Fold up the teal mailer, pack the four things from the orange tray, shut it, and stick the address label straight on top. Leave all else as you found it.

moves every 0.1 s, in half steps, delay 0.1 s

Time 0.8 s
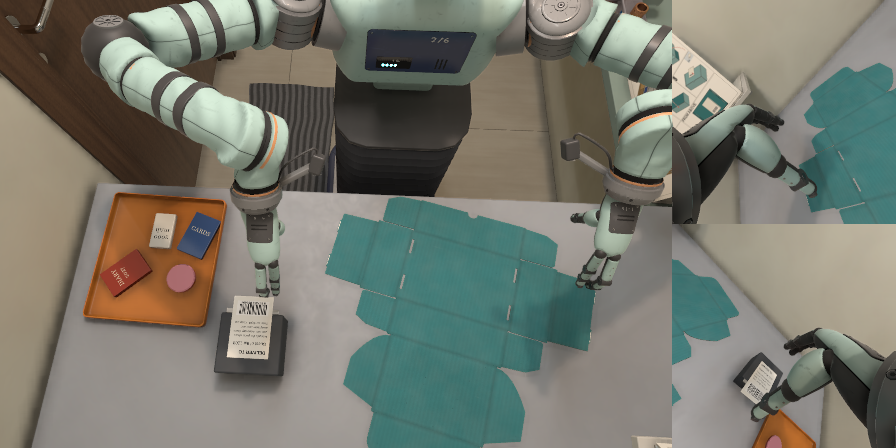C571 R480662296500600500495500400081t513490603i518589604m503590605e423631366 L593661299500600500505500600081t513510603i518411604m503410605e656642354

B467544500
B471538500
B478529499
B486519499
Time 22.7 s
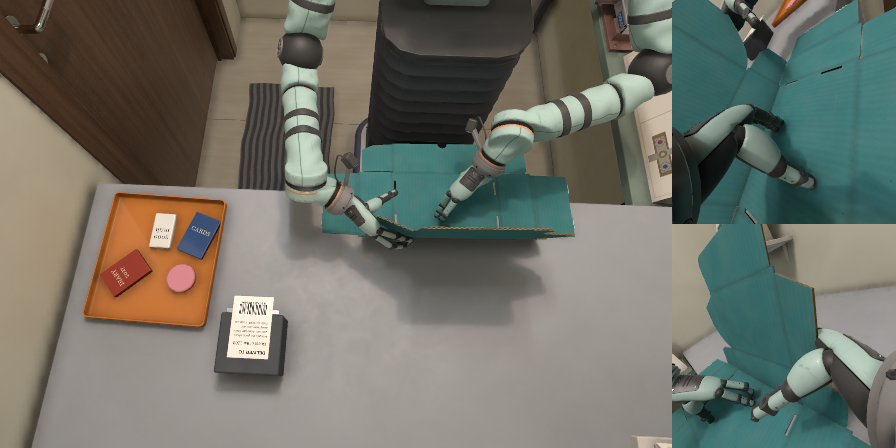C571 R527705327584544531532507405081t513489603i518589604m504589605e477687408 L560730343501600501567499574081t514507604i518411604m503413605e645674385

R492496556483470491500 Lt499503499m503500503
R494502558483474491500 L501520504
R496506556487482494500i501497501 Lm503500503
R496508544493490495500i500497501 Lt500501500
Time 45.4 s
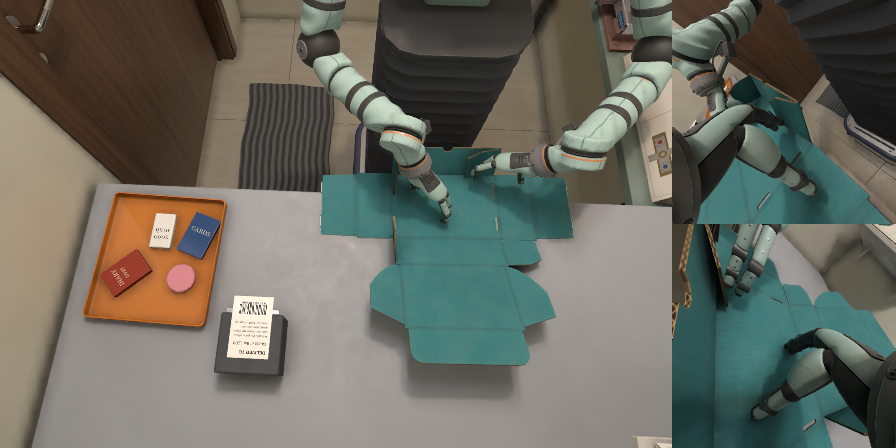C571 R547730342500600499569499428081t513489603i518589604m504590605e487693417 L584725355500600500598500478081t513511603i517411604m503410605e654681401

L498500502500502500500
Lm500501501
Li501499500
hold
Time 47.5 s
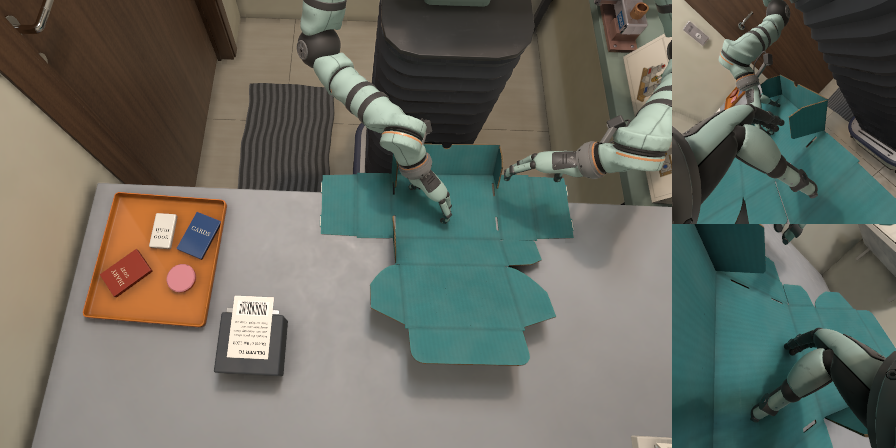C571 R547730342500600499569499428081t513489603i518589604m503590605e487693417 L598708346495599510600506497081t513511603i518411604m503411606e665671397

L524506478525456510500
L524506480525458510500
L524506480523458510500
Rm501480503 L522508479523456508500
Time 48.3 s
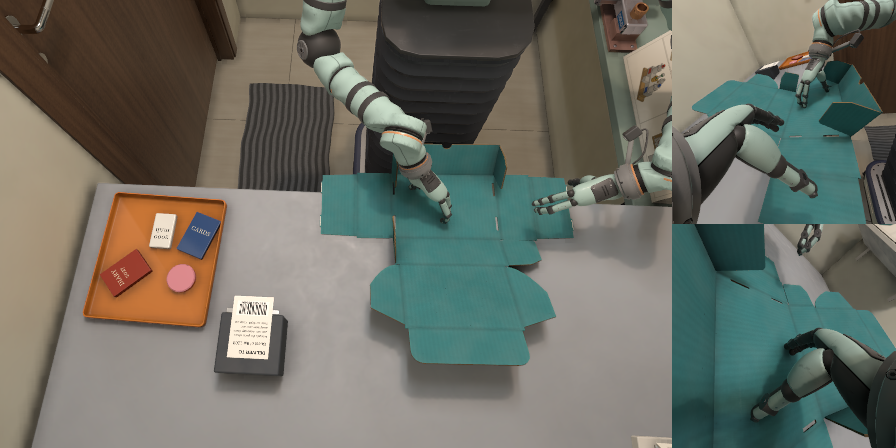C571 R547730342500600499569499428081t513489603i518589604m503590605e487693417 L608711337464587533578509562081t513511603i518411604m503411606e669672403

L523508482523456510500
L521506481523456510500
L521508481523458508500
L522512479525458508500
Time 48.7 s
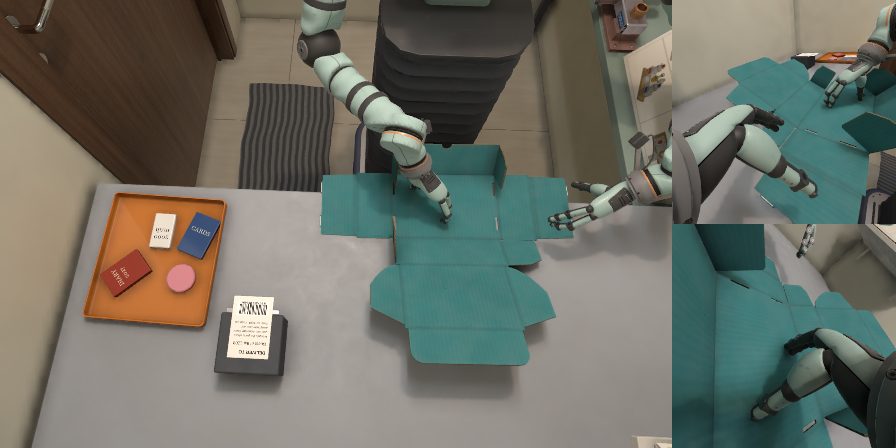C571 R547730342500600499569499428081t513489603i518589604m503590605e487693417 L613712333446577533553501585081t513511603i518411604m503411606e671672407

L517520474523458510500
L508534465521460510500
L495546457517470507500
L482556452
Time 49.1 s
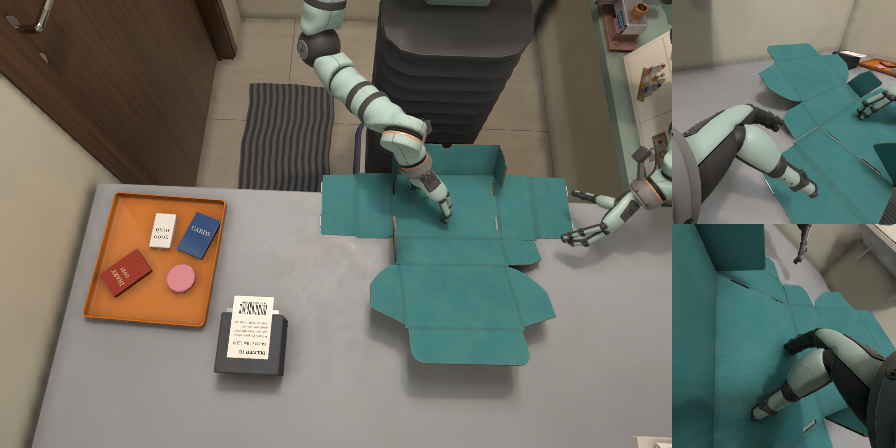C571 R547730342499600499569499428081t513489603i518589604m503590605e487693417 L616719326431567527525487596081t513511603i518411604m503411606e667674405

L462550463500496500500
Rm502480503 L440532482
L445506499497508493500
R493522507 L468482511492520488500
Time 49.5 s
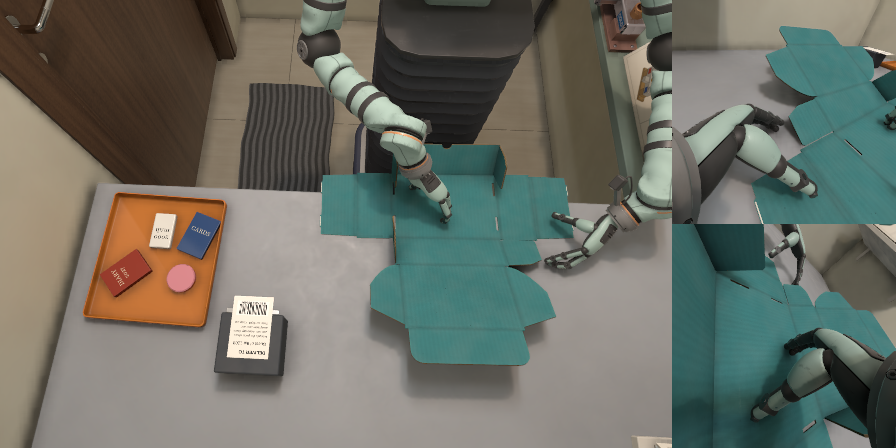C571 R547730342500600499569499428081t513489603i518589604m504590605e487693417 L607727320430566526523486596081t513511603i518411604m504411606e658678399

L485470514486530485500m500499500
L496468513483536483500
L496470511483540483500
L496474510483540483500i501500500
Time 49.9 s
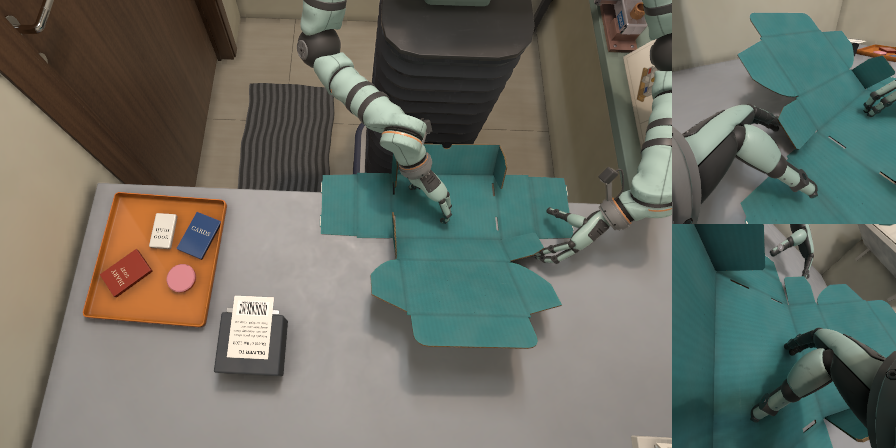C571 R547730342500600499569499428081t513489603i518589604m503590605e487693417 L605722323445577533543493590081t513511603i517411604m504410606e661674397

L495478507480538484500
L491480507480538486500
Rm502481502 L489482504480538486500i501499500
L487484502478538488500
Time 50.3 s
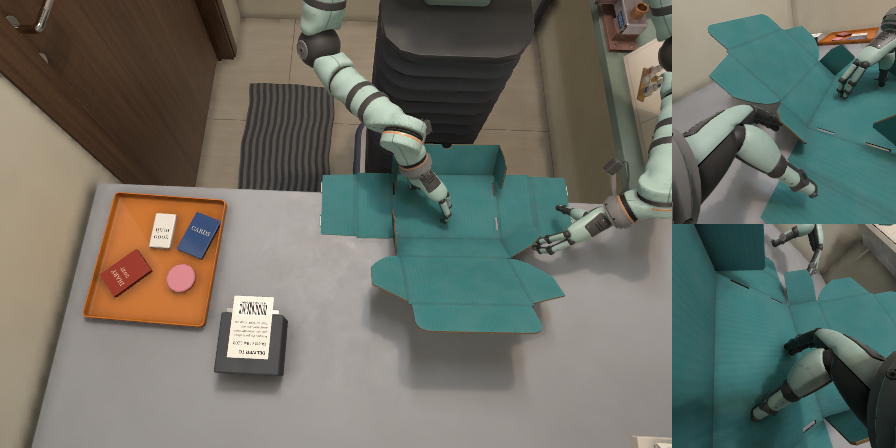C571 R547730342500600499569499428081t513489603i518589604m504590605e487693417 L605719324464587534567499574081t513511603i517411604m504410606e660671393

L484484499477538490500
L482486499477538490500i501500500
Rm501481502 L482490497475538492500
L481492495474538496500
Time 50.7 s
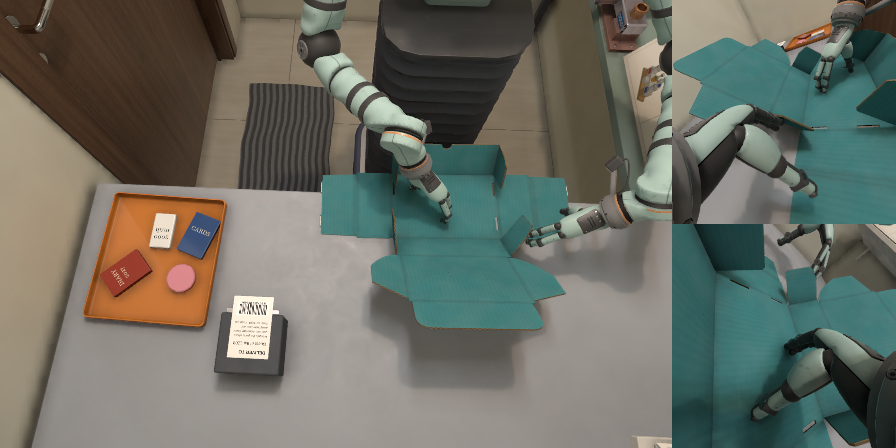C571 R547730342500600499569499428081t513489603i518589604m504589605e487693417 L602716324480595525586504552081t513511603i518412605m504410606e658670389

L475494492476536498500
L469498489474536498500i501497499
Rm502482503 L462502485472534499500
L454508482471532501500
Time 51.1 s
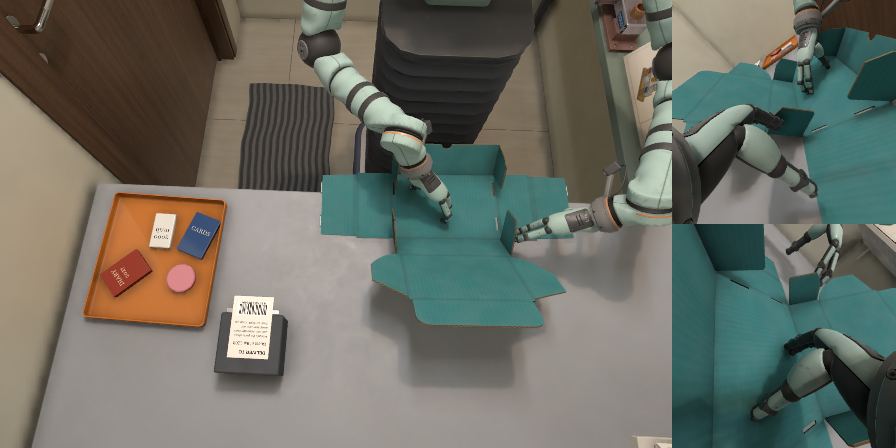C571 R547730342500600499569499428081t513489603i518589604m503589605e487693417 L598716322487598512596509528081t513511603i518412605m504410606e654670387

L448518481477524502500i499500500
L446528483490510500500m500498499
L456530484496502497500
L471528489m500498499
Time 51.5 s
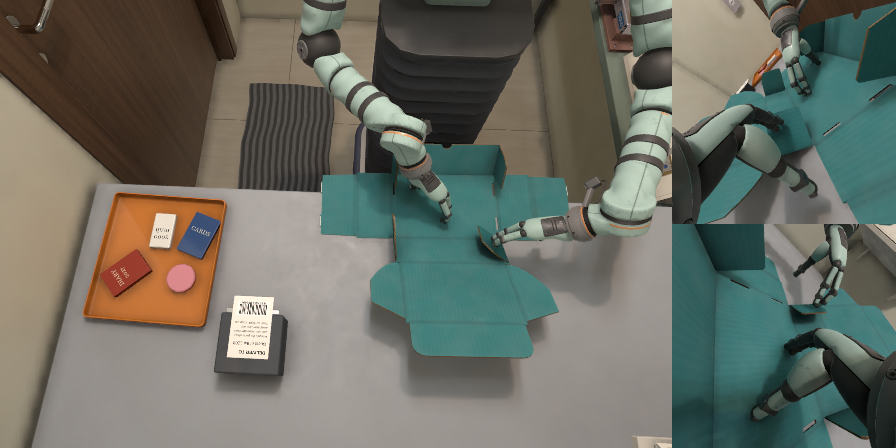C571 R547730342500600499569499428081t513489603i518589604m504590605e487693417 L588720317487599499599513509081t513511603i518410604m504412606e644672383

Rm501481503 L483518493500500498500
Lm500498500
L498500500
hold
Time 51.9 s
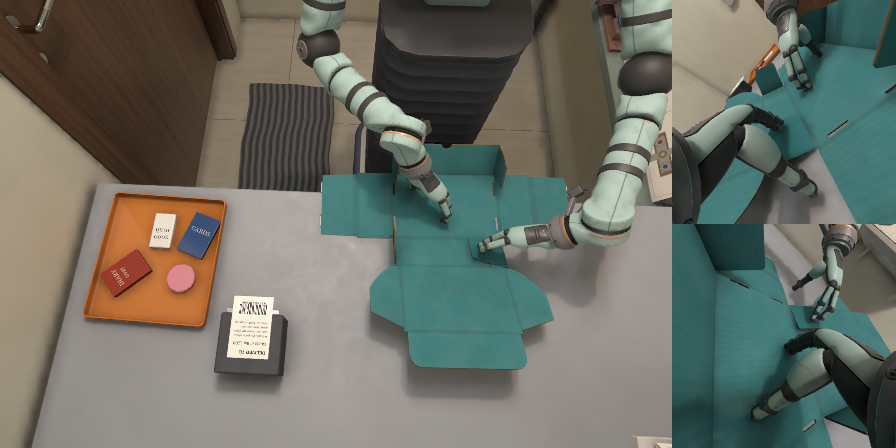C571 R547730342500600499569499428081t513489603i518589604m504590605e487693417 L583725315488599499599512509081t513511603i517411604m504410605e639673381

hold
Lm499500500
L504482503t500495501i500505501m500507500
L512452512t500489501i500511501m500512500
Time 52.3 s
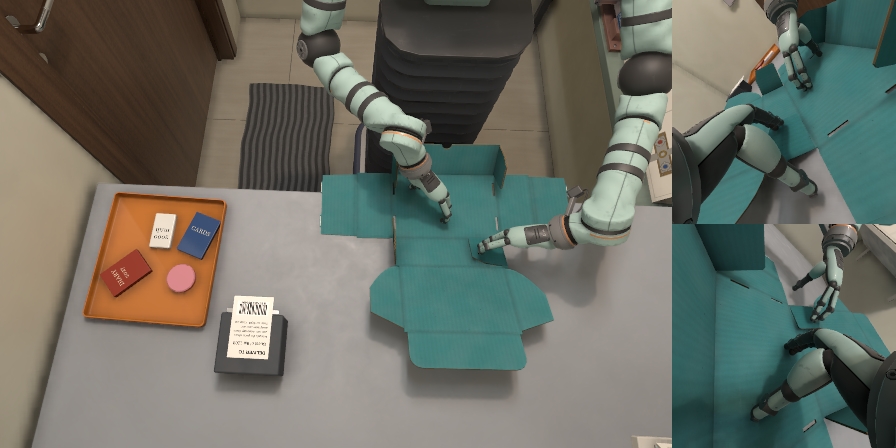C571 R547730342500600499569499428081t513489603i518589604m504590605e487693417 L584723315488599499599512509081t513509604i517412605m503411605e640672381

L513436520500504498500t500488501i500512501m500513500
L504434523501514494500t500487500i500512500m500513500
L494438525500524490500t499488500i500511500m500512500
L485444528500532486500t499488500i500511500m500512500
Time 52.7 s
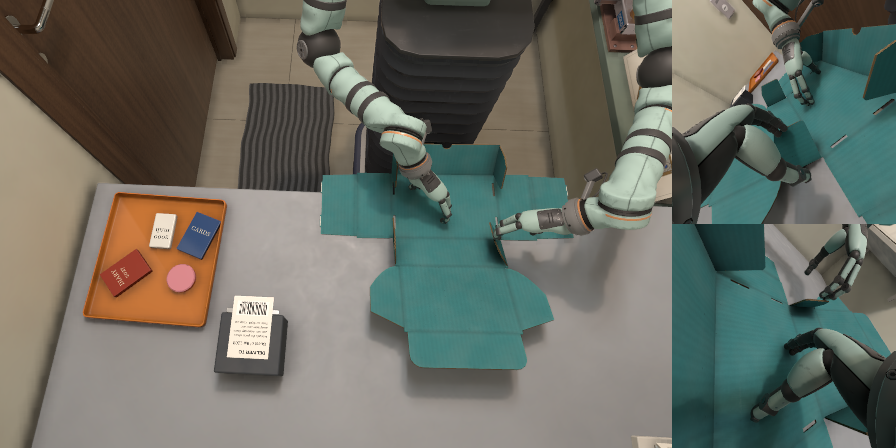C571 R547730342500600499569499428081t513489603i518589604m503590605e487693417 L585710320493600499600507499053t513494605i517428605m504428605e647668380

L490460525500530488500t500496500i500501500m500501500
L507486517501520492500t501484498i500509499m500505499
L517500509501512494500t500497500i500504500m500504500
L511502504t500498500i500504500
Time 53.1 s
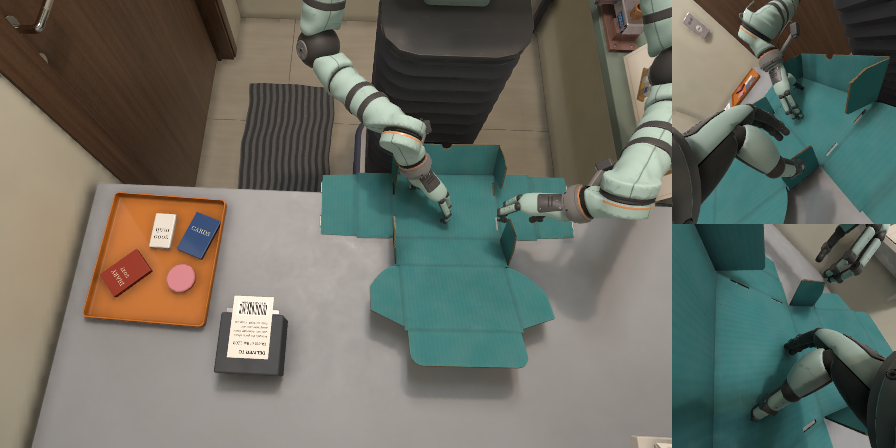C571 R547730342500600499570499428081t513489603i518589604m504590605e487693417 L586705324499600500599501484035t513482604i517436605m504434605e648665378

L504500503t500493499i500506499m500502500
L500498500502502500500t502479495i500514497m500506499
Lt500502500i500499500m500501500
hold
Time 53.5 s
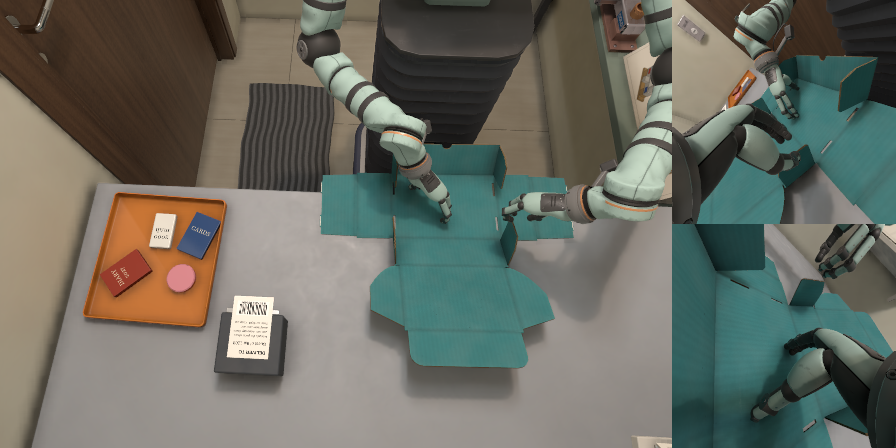C571 R547730342500600499569499428081t513489603i518589604m504590605e487693417 L587706325500600501598500481016t514471602i517445604m504440604e648664378

hold
hold
L494518501498490500500t500497500i500504500m500504500
L490538500498480500500
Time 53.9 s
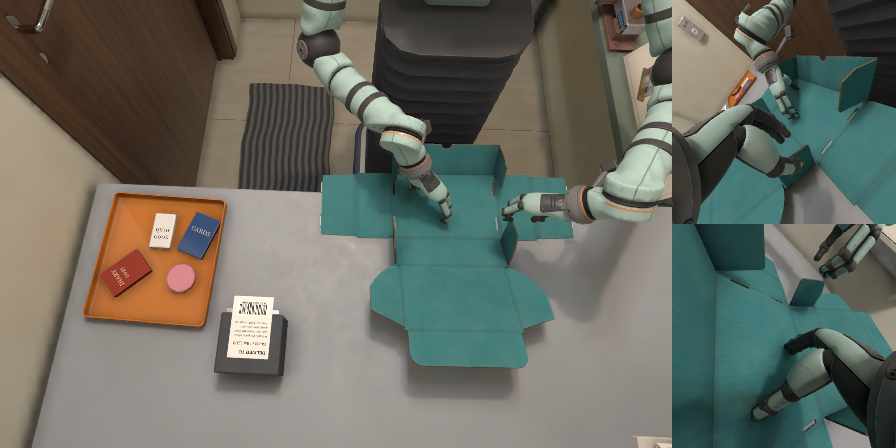C571 R547730342500600499569499428081t513489603i518589604m504590605e487693417 L587708324500600500599500484031t513482604i517439605m504439605e648666379

L490542500500478500500i500504500m500504500
Rm501481502 L492536499500482500500t500497500i500504500m500504500
L494528499t500497500i500504500m500504500
L498518500i500504500m500504500
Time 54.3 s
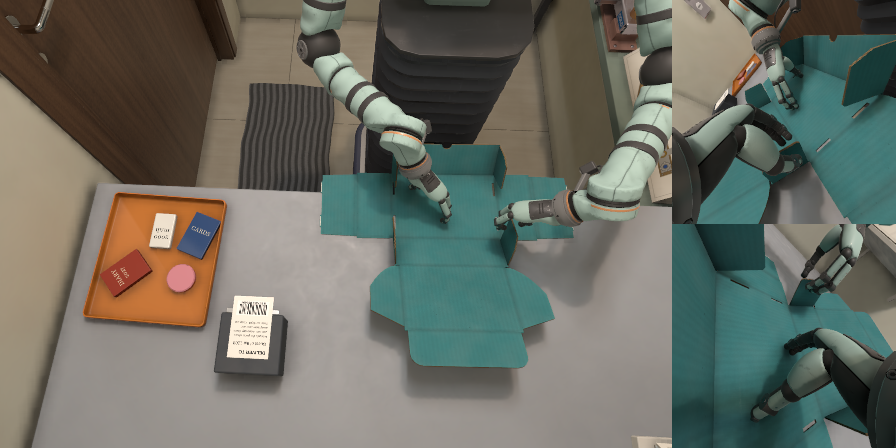C571 R547730342500600499569499428081t513489603i518589604m503590605e487693417 L585716324500600500600500496021t513478604i517445605m504444605e647670382

L500508502t500497500i500504500m500504500
L498502502t500497500i500504500m500504500
Rm501481503 Lt500497500i500504500m500504500
Lt500497500i500505500m500504500
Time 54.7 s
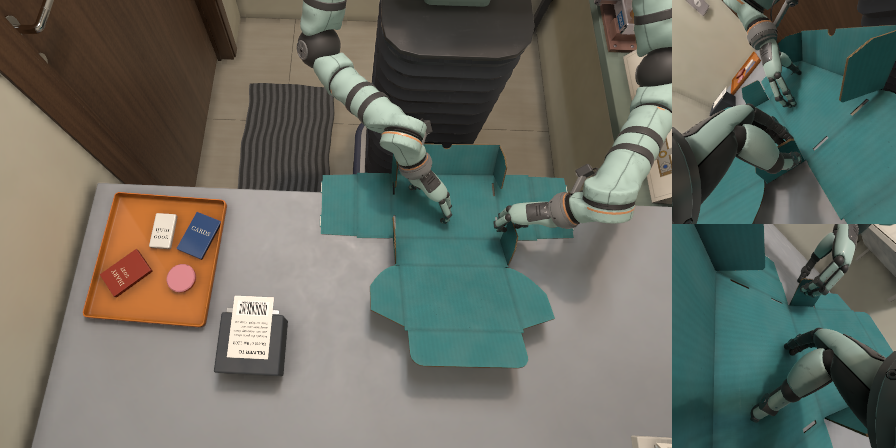C571 R547730342500600499569499428081t513489603i518589604m503589605e487693417 L585718324500600500600500496014t513475604i517449605m504448605e646671382

Lt500497500i500505500m500504500
Lt500496500i500505500m500505500
Rm501481503 Li500505500m500505500
Lt499496500i500505500m500505500
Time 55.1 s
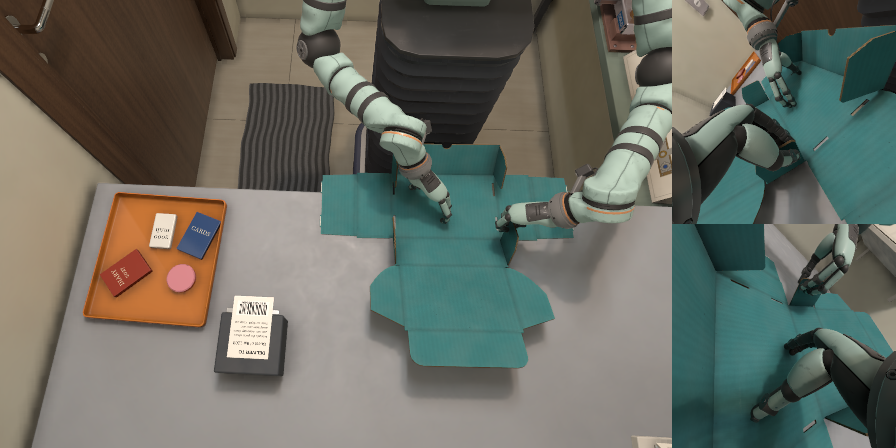C571 R547730342500600499570499428081t513489603i518589604m503590605e487693417 L585717324500600500600500496005t513471604i517454605m504454605e646671382

Lt499496500m500504500
Lt500499500i500502499m499500500
L500498502500498500500t502485494i499511495m500504497
L495502515500492500500t504471485i498519490m501509494
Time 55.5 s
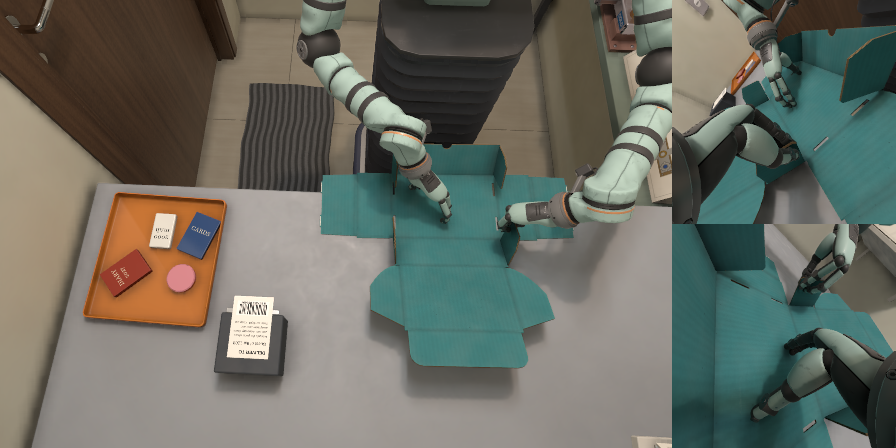C571 R547730342500600499570499428081t513489603i518589604m503590605e487693417 L585717324500600500600500496000t513470605i517458605m503456605e646671382

L491508529500484500500t506464478i498522486m501511493e513524531
L490514535500480500500i498522486
L488518532500478500500t506465478i497524485m500511494
L486518524500470498500
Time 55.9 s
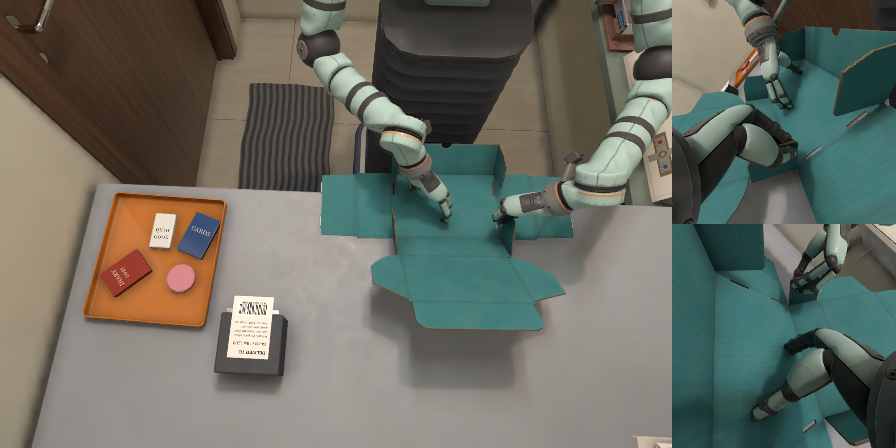C571 R547730342500600499570499428081t513489603i518589604m504589605e487693417 L583720330500600499600500509000t512468604i518459605m504458604e649675387

L483518515502464500500
L480518509502460500500
L481518505502458500500
L482518501502458500500
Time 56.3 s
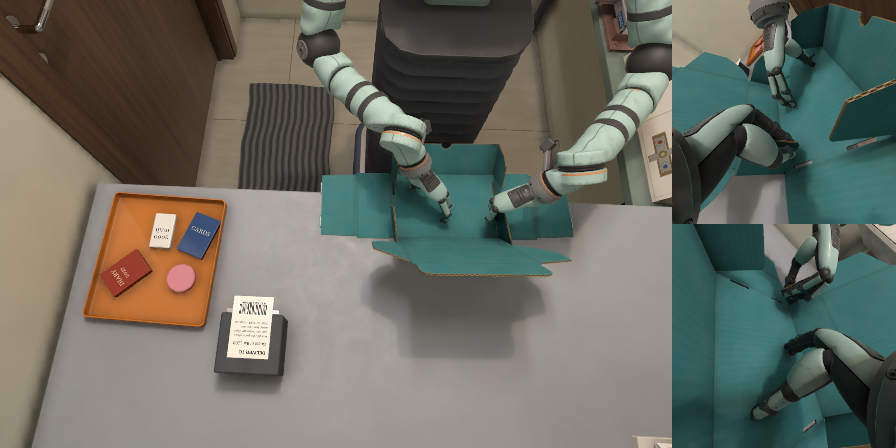C571 R547730342500600499570499428081t513489603i518589604m504590605e487693417 L579724333500600499592500539000t511467603i518459605m502457604e649680395

L482516499502458500500
L484516497502460500500
L485516493500460500500e465528524
L487518494502462498500
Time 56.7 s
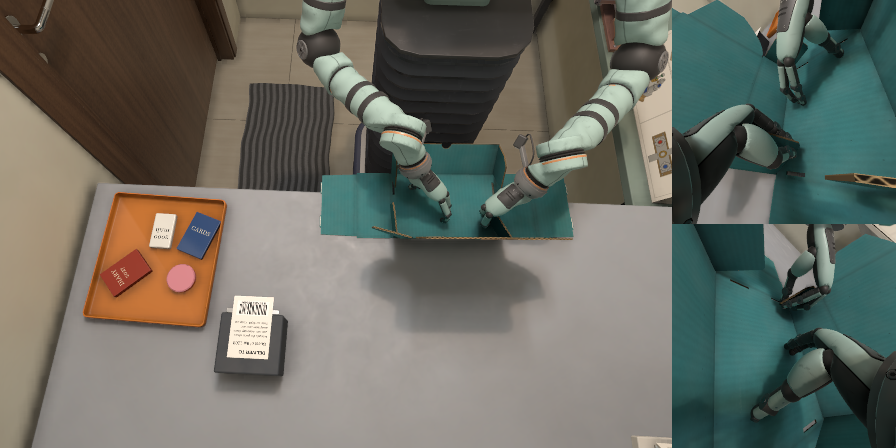C571 R547730342500600499570499428081t513489603i518589604m503590605e487693417 L576726332500600499576500565000t511467603i518459605m502457604e643686400

L490522496504468499500
Rm501481503 L498526500507482497500
L504526503507494493500
L506520503
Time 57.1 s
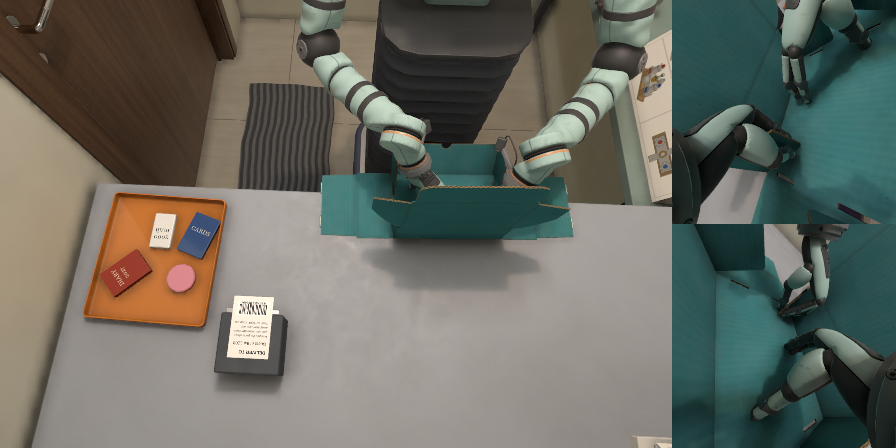C571 R547730342500600499570499428081t513489603i518589604m503590605e487693417 L574730332503600502565496576000t511467603i518459605m501456604e639688401

hold
hold
R496490501506500503500
R496456499502500500500
R497420495498502498500m500494500
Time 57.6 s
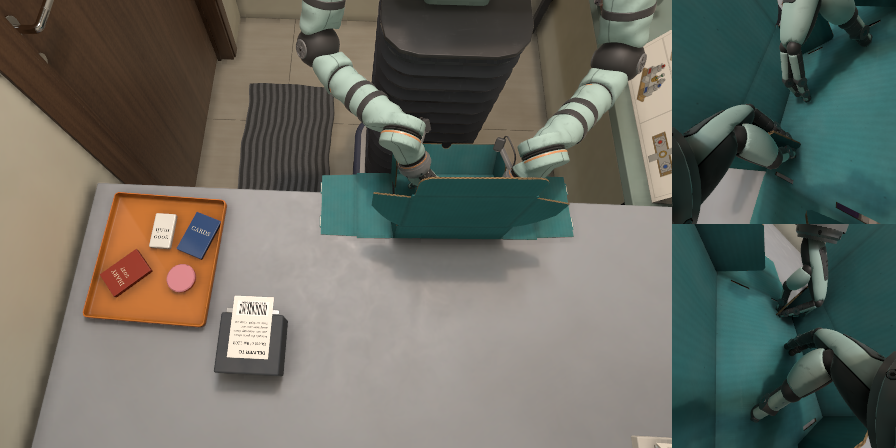C571 R546729343500600499569499428081t513489603i518589604m504581607e486693417 L574730332503600502565496576000t511467603i518459605m501456604e638688401

R496402497495504495500m499512498
R505398495488508490500m499516497
R515402493482512485500m499513498
R522402492479514480500
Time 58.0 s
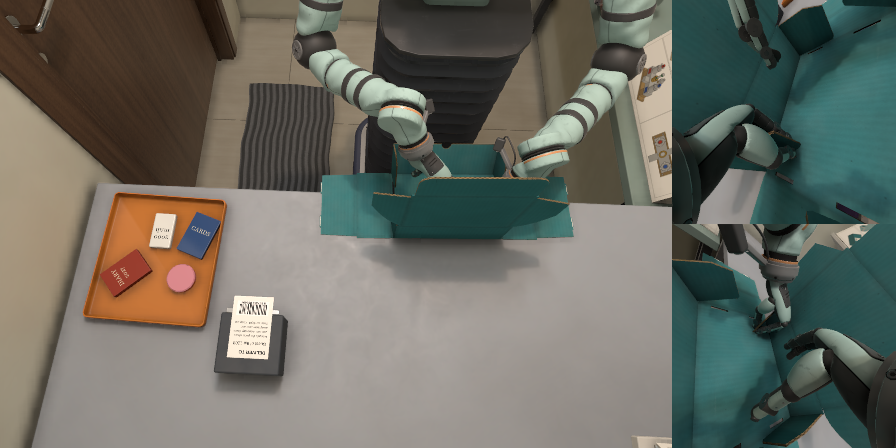C571 R546710342505600492567491426081t513489603i518589604m504583607e485692415 L574730332503600502565496576000t511467603i518459605m502457604e639688401

R524404490475514479500e513500494
R522414477477512482500e503492480
R521426463480510484500e507488469
R512456443488508490500
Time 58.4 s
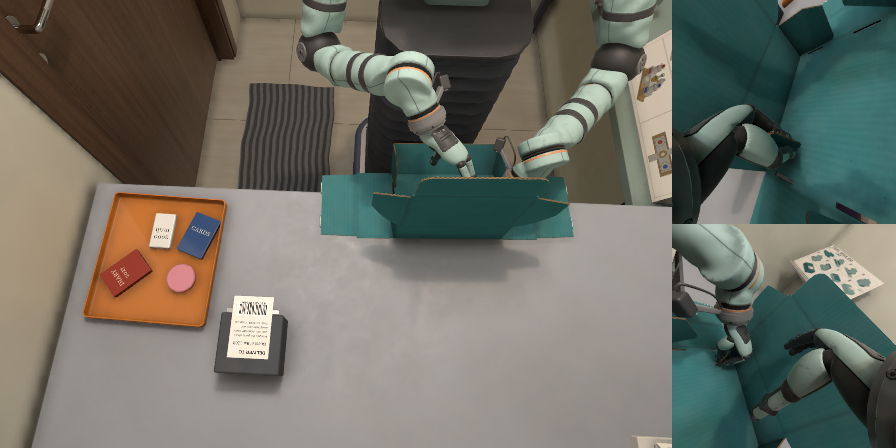C571 R552687337518594473555467423081t513489603i518589604m503589606e488691410 L574730332503600502565496576000t511467603i518459605m501457604e639688401

R505486426
R501504421
R498514427m500502499
R497520433m500504499
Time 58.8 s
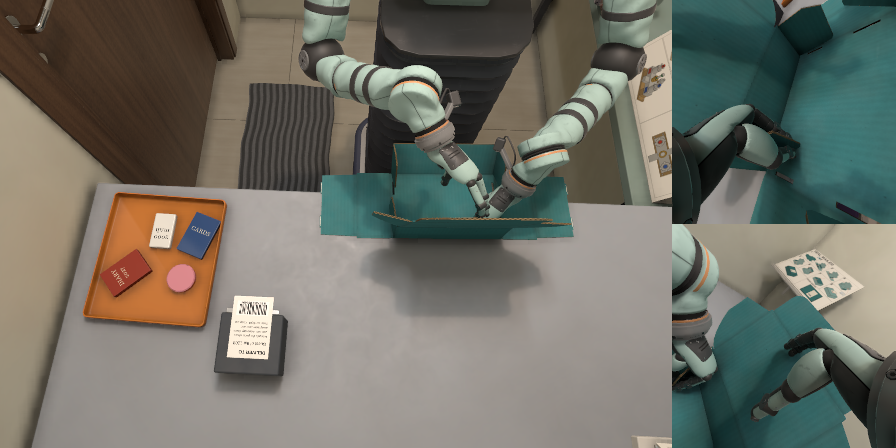C571 R553685321521593469552463423081t513489603i518589604m504587606e489686401 L574730332503600502565496576000t511467603i518459605m502457604e639688401

R498524441
R500516465m499505499
R501504496
R503500541
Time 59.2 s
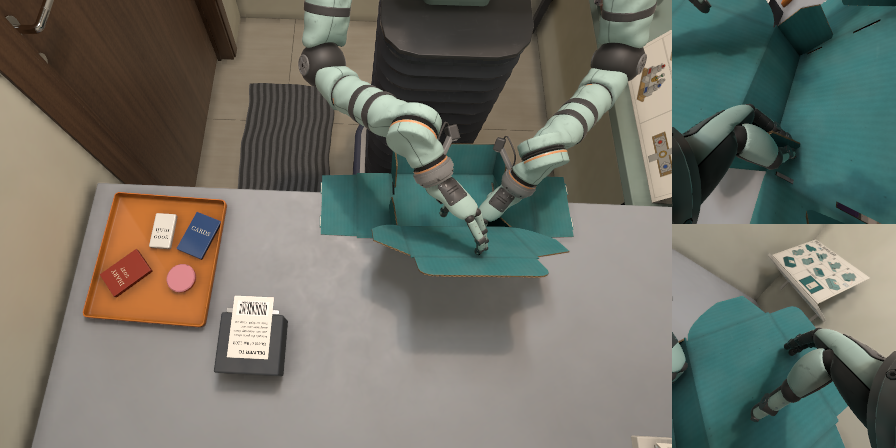C571 R552689312521593469552463423081t513489603i518589604m504589605e490684397 L574730332503600503565496576000t511467603i518459605m502457604e639688401

R503502580m499503500
R502504596
R501504600m499500500
R503504600m500499500
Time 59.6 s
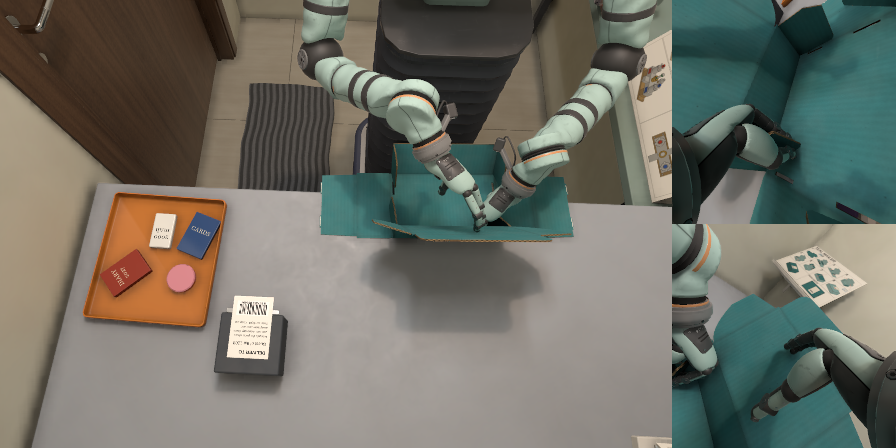C571 R552689326521593468552462423081t513489603i518589604m503593605e488689407 L574730332503600503565496576000t511467603i518459605m502457604e639688401

R499504597502500498500m500498500
R476508591507504493500m501498500
R450516579514508488500
R420524551521512481500
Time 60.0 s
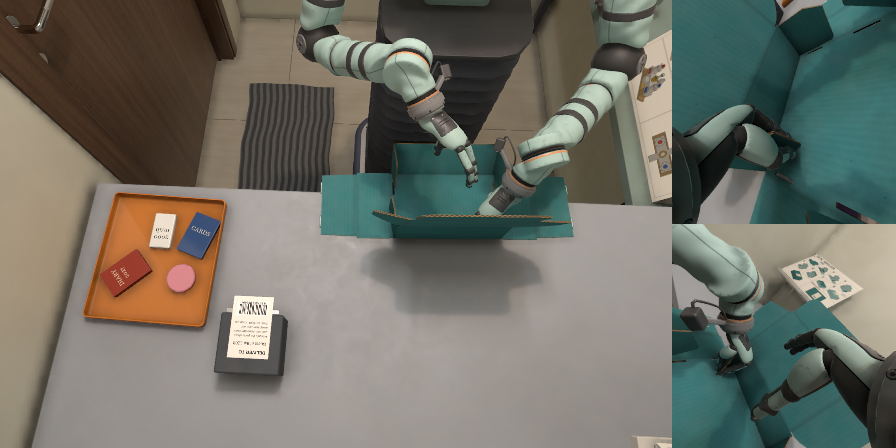C571 R549691349524593471548463421081t513489603i518589604m503591605e483696429 L574730332503600503565496576000t511467603i518459605m502457604e639688401

R398528525527516474500
R388530511527518472500e430480563
R387530507527518472500e433474558
R389532509527518470500e436468556
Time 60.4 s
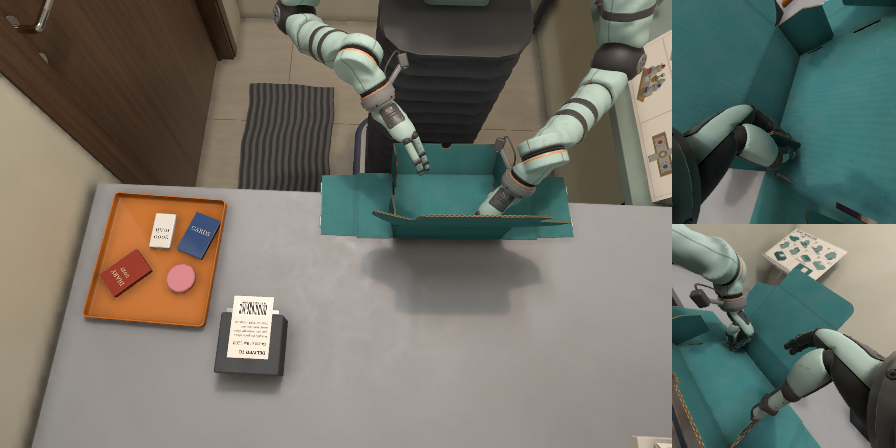C571 R530697355537591483534470411081t513489603i518589604m504590605e472693440 L574730332503600503565496576000t511467603i518459605m502457604e639688401

R392538512526518468500e441466557
R397548519522518465500e457468560
R406556524521518463500e475474561
R418562530517518460500e496484558
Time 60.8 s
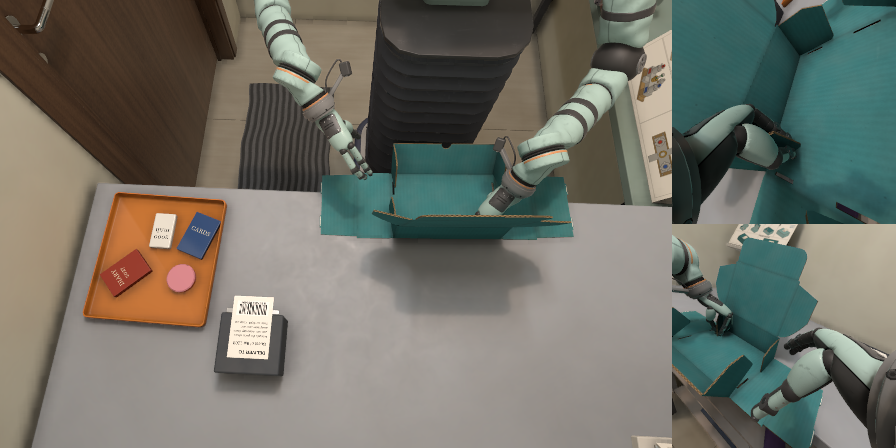C571 R504707359561579494513483402081t513489603i518589604m504590605e458685457 L574730332503600503565496576000t511467603i518459605m502457604e639688401

R427566536513518460500e514496551
R437566536508516463500e522506536
R450558532508514467500e525512521
R468538523506508477500
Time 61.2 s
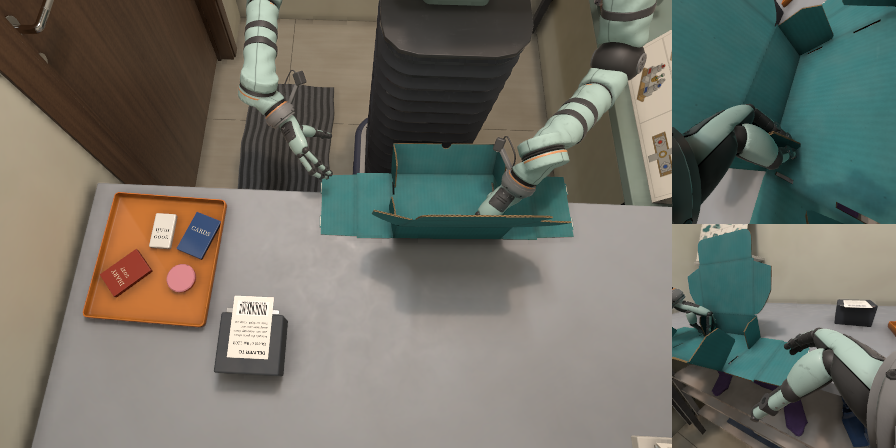C571 R488721367581559491496490401081t513489603i518589604m504590605e462685465 L574730332503600503565496576000t511467603i518459605m502457604e639688401

R486518510502504488500
R496506501501502496500
hold
hold
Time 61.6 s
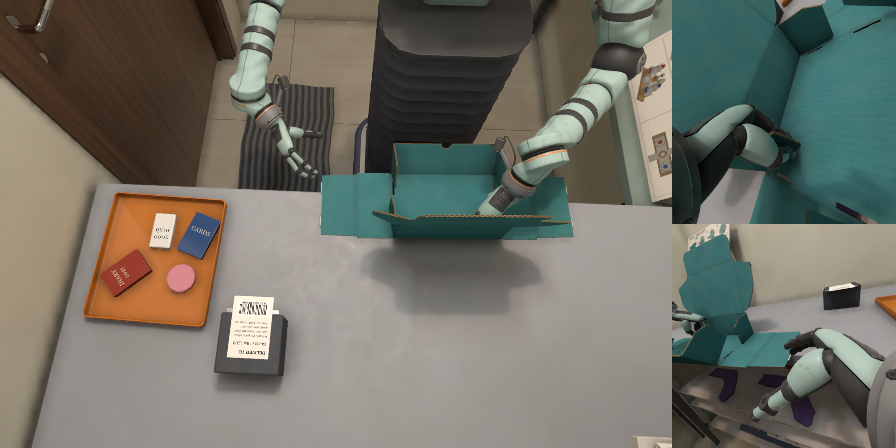C571 R485725369585551489492492401081t513489603i518589604m504590605e464686465 L574730332503600503565496576000t511467603i518459605m502457604e639688401

hold
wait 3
R504498499
hold
hold
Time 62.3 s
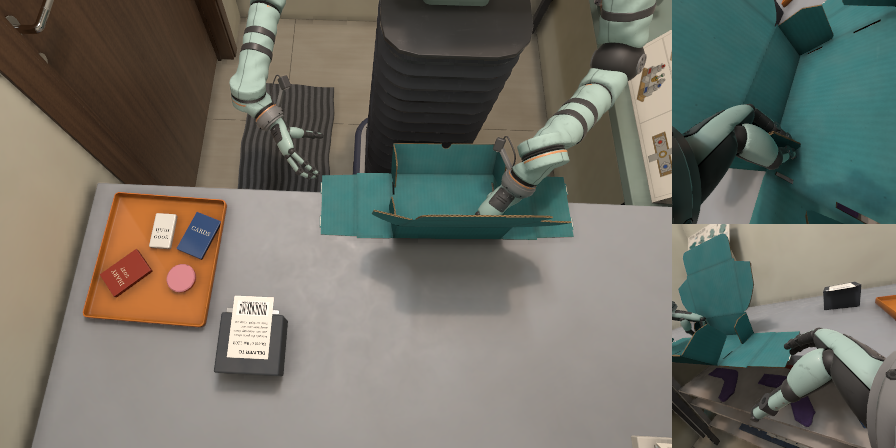C571 R485725369585552490492492401081t513489603i518589604m504590605e464686465 L574730332503600503565496576000t511467603i518459605m502457604e639688401

hold
R503528496
R503560492
R507570493502500500500
R514562492
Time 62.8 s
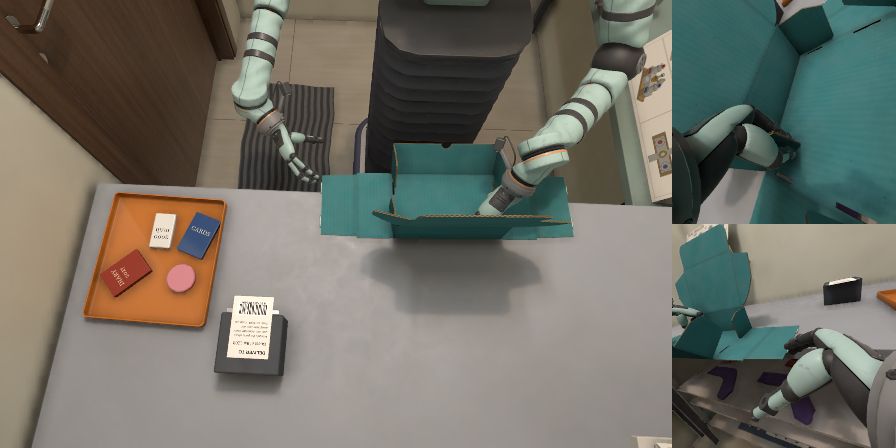C571 R485732369585551490493492401081t513489603i518589604m504590605e466689462 L574730332503600503565496576000t511467603i518459605m502457604e639688401

R529540495
R541512495
R545496496
R539488499500498502500
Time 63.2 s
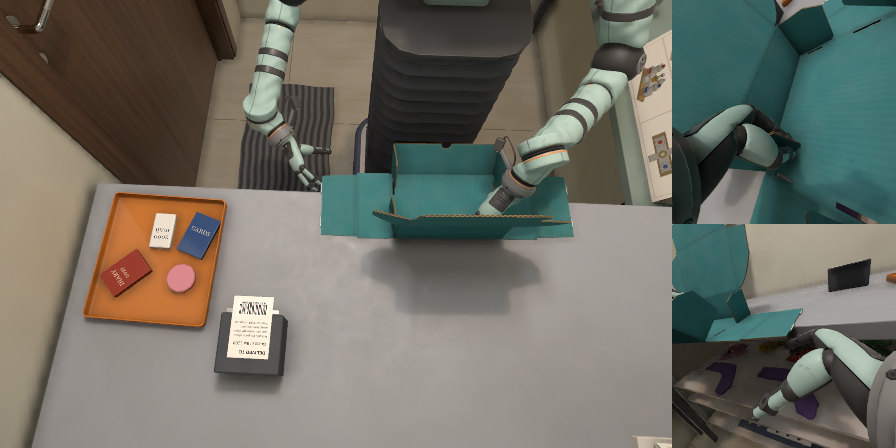C571 R492741367585551490493493401081t513489603i518589604m504590605e472692459 L574730332503600503565496576000t511468603i518460605m502457604e639688401

R520472499498498502500
R506458499495498503500
R501450496495496505500
R503446492493494507500
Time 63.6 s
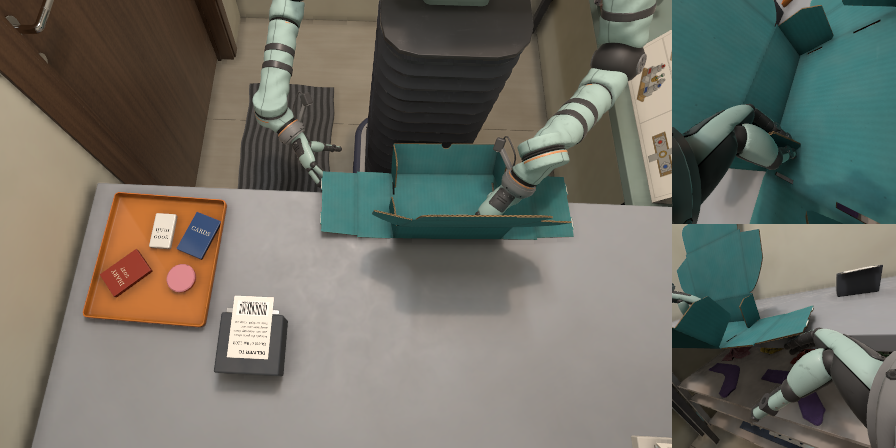C571 R496734367584553490494490401081t513489603i518589604m504590605e470691462 L574730332503600503565496576000t511468603i518460605m502457604e639688401

R510438488488492512500
R519434485485490518500
R533434483482488519500
R545436485480490519500
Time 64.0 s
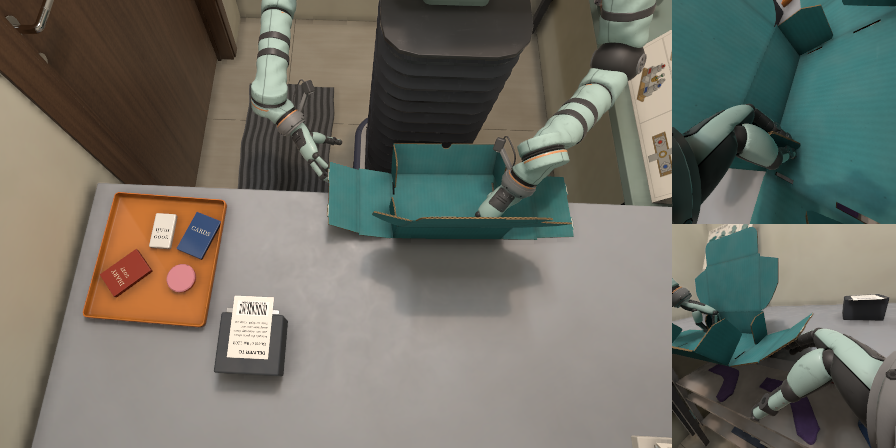C571 R498722365578561490503481402081t513489603i517588604m504590605e466688463 L574730332503600503565496576000t511467603i518459605m502457604e639688401

R560448494481496517500i501501499e521508508
R573462502483500515500i502500500e542516517
R576468507485502514500i502499500e552516519
R576470509486504512500i501497501
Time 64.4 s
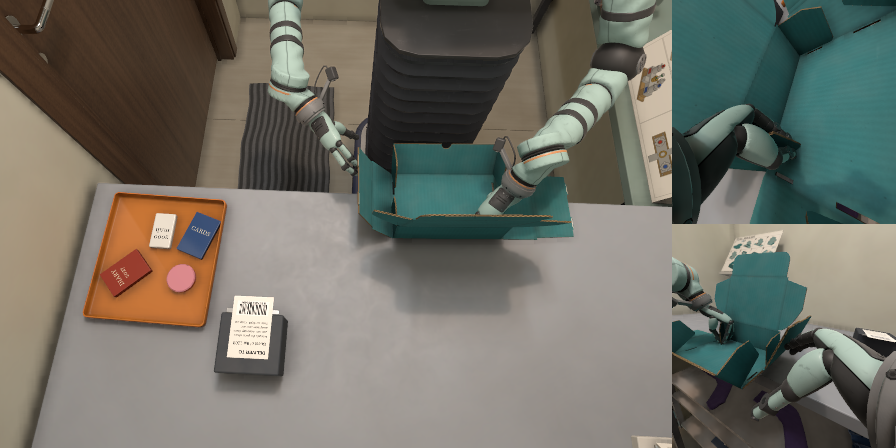C571 R512712364570569483508469405081t513489603i517589604m504590605e473691466 L574730332503600503565496576000t511468603i518460605m502457604e639688401

R572482508480502509500i501495501
R566498505472500507500i501495502
R559512502473500505500i501494502
R549518496481500505500i501494502
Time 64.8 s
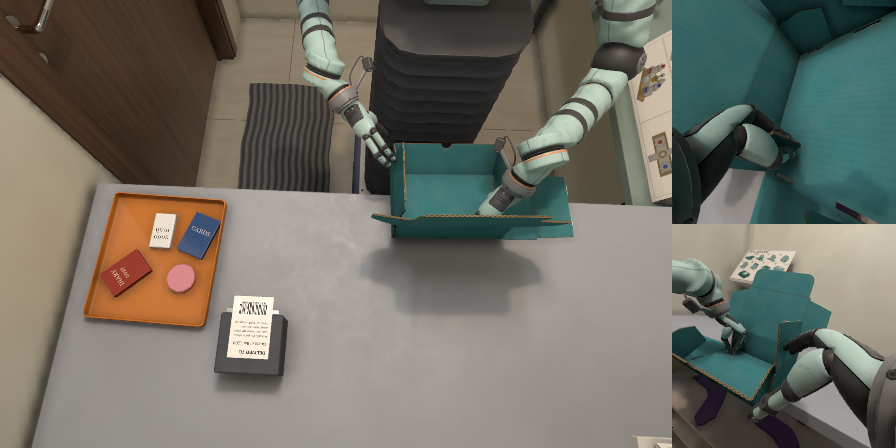C571 R526709365565570469509453412081t513489603i517585605m504590605e486693470 L574730332503600503565496576000t511468603i518460605m502457604e639688401

R536512482495500505500 L504516501
R524504466509500508500i501496501e515516462
R514500456515500507500e501516449
R508500453513502504500e493514446
